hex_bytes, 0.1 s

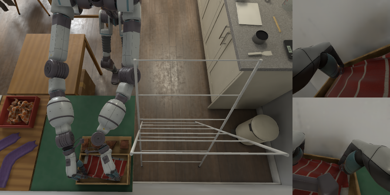R -376 1163 -35, 44 80 -41, -13 -40 -91, 0, tips 14 48 152, 25 63 154, 9 56 78. L -186 1160 -39, 38 76 -52, -34 64 69, 0, tips 17 -44 152, 25 -62 154, 9 -56 78. Base. Camera 1210, -1 93 37, 100 1 0

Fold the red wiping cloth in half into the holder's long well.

800800800800800800FF48008008008008008008008008007FF7F8804800800800FFF800800800800800800800800800800800800
